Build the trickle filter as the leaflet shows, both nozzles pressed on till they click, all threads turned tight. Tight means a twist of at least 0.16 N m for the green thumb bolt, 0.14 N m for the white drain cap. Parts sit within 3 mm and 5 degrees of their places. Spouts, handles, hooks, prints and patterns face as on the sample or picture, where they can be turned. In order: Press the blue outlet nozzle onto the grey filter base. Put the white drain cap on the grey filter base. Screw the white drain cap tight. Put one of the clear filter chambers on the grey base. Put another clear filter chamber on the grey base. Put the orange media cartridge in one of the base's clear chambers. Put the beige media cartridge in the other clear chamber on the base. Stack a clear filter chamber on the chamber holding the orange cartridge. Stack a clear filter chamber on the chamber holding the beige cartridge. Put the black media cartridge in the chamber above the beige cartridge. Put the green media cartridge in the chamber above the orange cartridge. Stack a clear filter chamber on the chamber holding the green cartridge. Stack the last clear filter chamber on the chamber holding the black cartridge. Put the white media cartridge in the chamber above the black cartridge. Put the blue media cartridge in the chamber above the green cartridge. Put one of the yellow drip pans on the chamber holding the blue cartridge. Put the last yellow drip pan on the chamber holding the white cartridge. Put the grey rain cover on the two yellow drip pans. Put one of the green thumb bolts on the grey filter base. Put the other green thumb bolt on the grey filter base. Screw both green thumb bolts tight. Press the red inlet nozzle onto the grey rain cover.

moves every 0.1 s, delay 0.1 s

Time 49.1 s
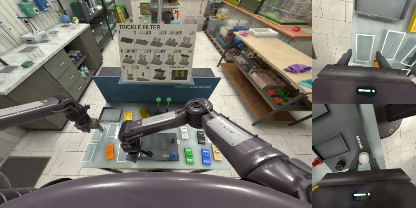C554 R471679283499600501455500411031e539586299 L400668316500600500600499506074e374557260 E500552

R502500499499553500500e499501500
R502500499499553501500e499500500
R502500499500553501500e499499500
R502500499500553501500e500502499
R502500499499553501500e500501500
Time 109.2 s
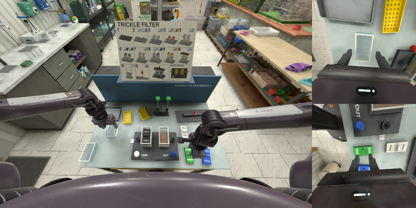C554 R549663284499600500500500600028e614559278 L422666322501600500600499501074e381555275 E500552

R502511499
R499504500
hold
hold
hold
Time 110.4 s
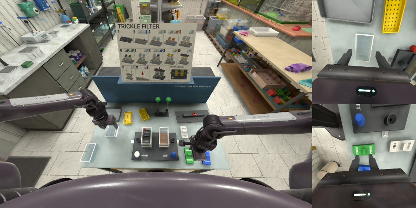C554 R550668284500600500499500600028e614561278 L422667322501600500600499501074e381556275 E500552

hold
R501510499
R501520499e497514501
R501524499e499518499
R500523499e497515501
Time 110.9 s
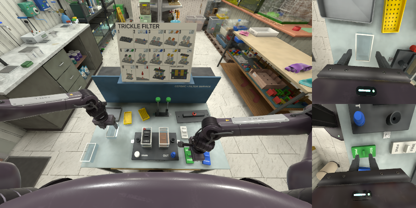C554 R550675284500600500499500600028e614566278 L422666322501600500600499501074e381556275 E500552

R500517498e497510502
R500510499
R500504499
R501501499
hold
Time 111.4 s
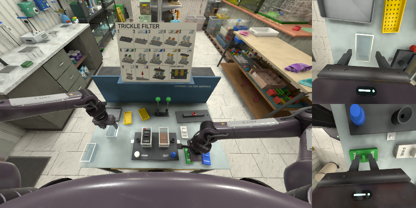C554 R550680284500600500499500600028e613569279 L422666322501600500600499501074e381556275 E500552

R501500499499500500472
R500499499
hold
hold
hold
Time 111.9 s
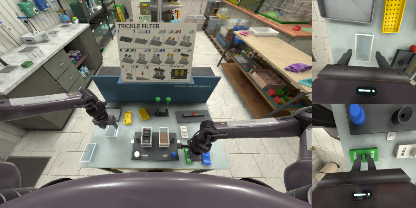C554 R550680284500600499499501600008e612569279 L422666322501600500600499501074e381556275 E500552

hold
R500498499
R500489499
R499478500
R492467503
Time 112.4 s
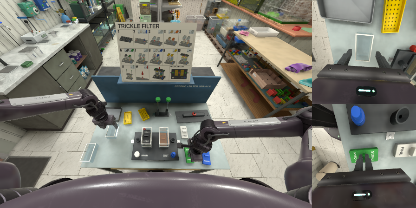C554 R550675284500600500499500600007e613567278 L422666322501600500600499501074e381556275 E500552

R484460508500501500500 L500499499
R475460513e483484523
R468464517e474485530
R464466519e469482532
R463468519e464475531 Le501500502
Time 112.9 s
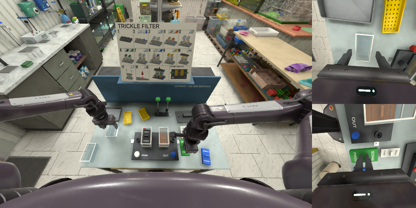C554 R535655292500600500500500600007e603558290 L422666322501600500600499501074e381556275 E500552

R462471519e461472528
R461475520e461472523
R464481519501501501500e464480517
R468487517e470489513
R476496513
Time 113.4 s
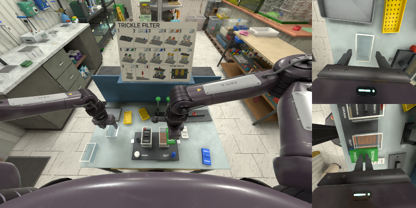C554 R515642303500600500501500600007e583546301 L423666322501600500600499501074e381556275 E500552

R485505508500500500500
R494508503
R499507500
R501505499
hold
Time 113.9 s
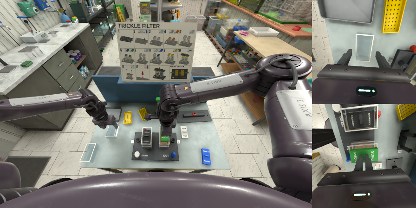C554 R510646305500600500501500600007e578548303 L423666322501600500600499501074e381556275 E500552

hold
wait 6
R502499498
hold
hold
hold
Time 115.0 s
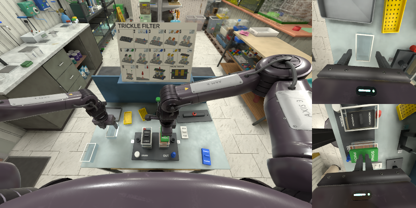C554 R511646305500600500501500600007e578548303 L423666322501600500600499501074e381556275 E500552

R501504498 L501506499
R500510498 L500514499500500501500
R500517499 L500517499
R501522499 L501517499
R502523498 L501516498
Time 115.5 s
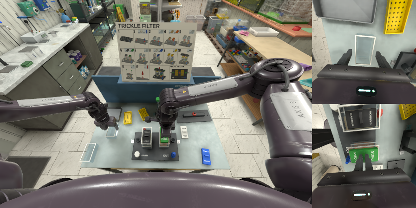C554 R511653305500600500501500600007e577552304 L422673322500600500600500501074e383559277 E500552

R501520499 L501514498
R501514499 L501510499
R501509498 L501506499
R501504499 L501502499
hold
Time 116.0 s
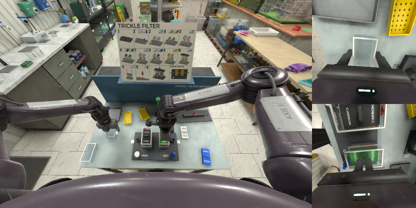C554 R511660305500600500501500600007e576557304 L422679322500600500600500501074e385561278 E500552

hold
R501500499500500500515 L500499499500500500481
hold
L501499499
hold
hold
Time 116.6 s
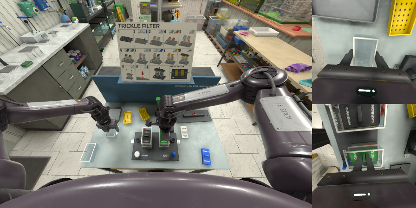C554 R511661305500600500501500600022e576557304 L422679322500600500600500501058e385561278 E500552

hold
R501498498 L501497499
R501490498 L501488499500500500496
R501481499 L503476499
R503478500e504485499 L513464497e499494499
R508481502500500500506 L523458494e501483503
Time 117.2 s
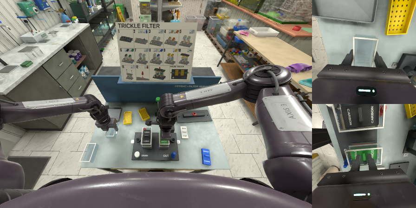C554 R511655305500600500501500600022e577553304 L424672321500600500600500501058e383558276 E500552

R518492506 L534460492
R529503510 L543466492
R538510514 L548471490
R542513517 L549473490
R543514517 L549476490e527492525
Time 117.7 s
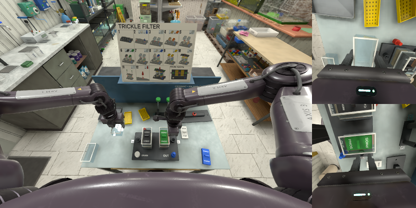C554 R524655311500600500501500600022e591552298 L444653317500600500600500501058e389552284 E500552

R543513516e525501485 L550480489e532491527
R540512515e521500486 L552484489500501500500
R535511513e516501488 L553488488e543491528
R527512509 L553492488500500500500e548488526
R518513506 L553493489e549491522
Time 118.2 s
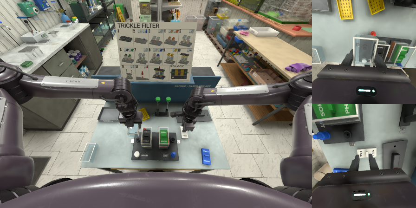C554 R545662319500600500501500600028e601553291 L473644312499600500600501500058e410546298 E500552

R508512503 L553495489e552491518
R501508500 L551495489e552491513
R499503499 L548495489e547497509
L544496490e541503506
L535500492e535505503
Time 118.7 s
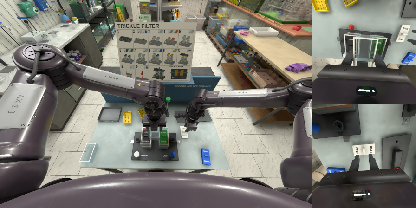C554 R548667321500600500501500600028e601555291 L501641306499600500600501500058e436543305 E500552

L523506494
L511508497
L502508499
L498505499
hold
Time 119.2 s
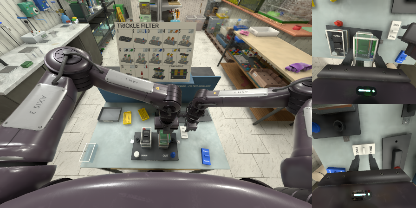C554 R548667321500600500501500600028e601554291 L510645305500600500600500500058e443546306 E500552

hold
hold
hold
hold
hold
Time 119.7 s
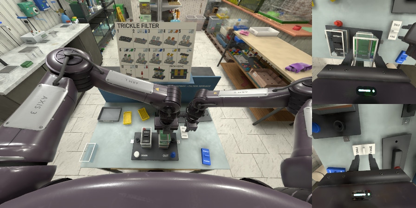C554 R548667321500600500501500600028e601554291 L510645305500600500600500500058e443546306 E500552

hold
hold
R498499499 L498499499
R497499499 L497500499
hold
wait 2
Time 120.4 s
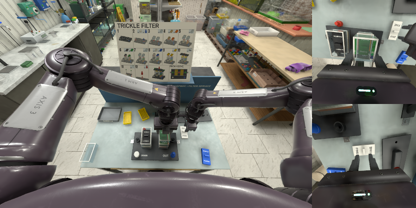C554 R548667321500600500501500600028e601555291 L510645305500600500600500500058e442546306 E500552

L499503498500501500500
L499506498
L499508498
L499508499
L499507499
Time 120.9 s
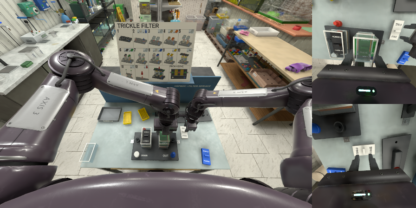C554 R548667321500600500501500600028e601555291 L510648305499600500600501499058e443548306 E500552

L499505499
hold
L499500498
hold
hold
L499500499500500500512
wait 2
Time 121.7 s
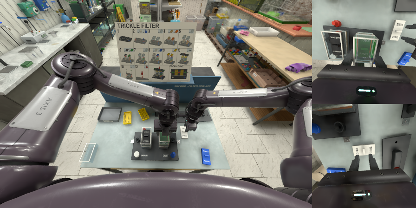C554 R548667321500600500501500600028e601555291 L510650305500600500600500499058e443549306 E500552

hold
hold
hold
L499497499
L499489499
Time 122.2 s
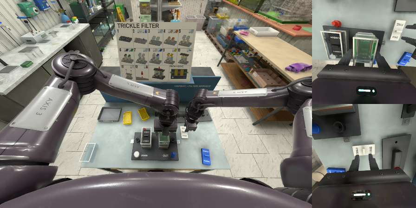C554 R548667321500600500501500600028e601555291 L510650305500600500600500499070e443549306 E500552

L498479498
L495475498
L490477498500500500504e488480498
L477486496e479483497
L463496493e467491496
